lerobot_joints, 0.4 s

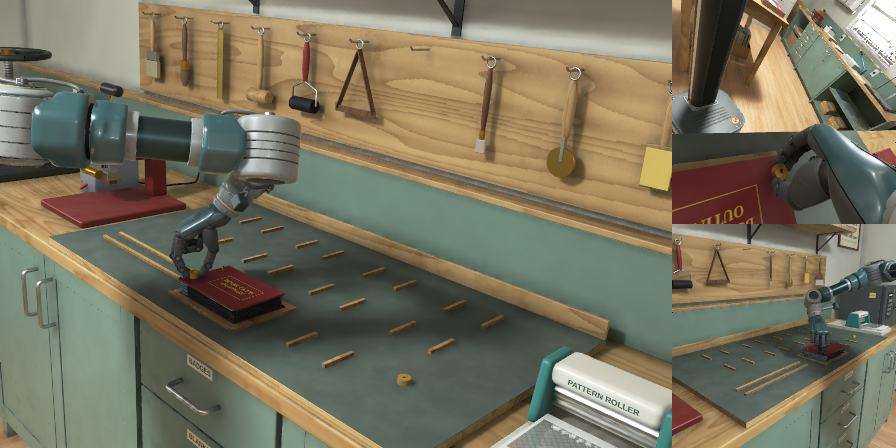R joints 82 65 -104 93 125 -68 -96, 439 -244 68, -1 0 -100, -36 93 1, 15, tips 15 33 124, 23 63 125, 6 62 126, -10 40 63, -21 40 57. Torso joints 708. Base. Camera -762 -842 612, 92 24 -31, 28 -96 6
{"j1.pos": 81.7, "j2.pos": 64.8, "j3.pos": -103.6, "j4.pos": 93.2, "j5.pos": 124.9, "j6.pos": -68.5, "j7.pos": -95.9, "grip.pos": 15, "thumb_x.pos": 14.6, "thumb_y.pos": 33.0, "thumb_z.pos": 123.7, "index_x.pos": 23.3, "index_y.pos": 62.9, "index_z.pos": 125.3, "middle_x.pos": 6.0, "middle_y.pos": 62.5, "middle_z.pos": 125.5, "ring_x.pos": -9.8, "ring_y.pos": 39.8, "ring_z.pos": 63.1, "little_x.pos": -21.2, "little_y.pos": 39.7, "little_z.pos": 56.6, "t1.pos": 708.4, "forward.pos": 0.0, "left.pos": 0.0, "turn_left.pos": 0.0}

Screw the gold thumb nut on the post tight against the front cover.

{"j1.pos": 80.7, "j2.pos": 78.0, "j3.pos": -105.5, "j4.pos": 109.7, "j5.pos": 109.6, "j6.pos": -38.0, "j7.pos": -50.6, "grip.pos": 0, "thumb_x.pos": 16.5, "thumb_y.pos": 45.2, "thumb_z.pos": 120.1, "index_x.pos": 22.4, "index_y.pos": 57.4, "index_z.pos": 123.4, "middle_x.pos": 6.0, "middle_y.pos": 54.4, "middle_z.pos": 122.4, "ring_x.pos": -9.8, "ring_y.pos": 39.9, "ring_z.pos": 59.6, "little_x.pos": -21.0, "little_y.pos": 40.7, "little_z.pos": 53.4, "t1.pos": 709.5, "forward.pos": 0.0, "left.pos": 0.0, "turn_left.pos": 0.0}
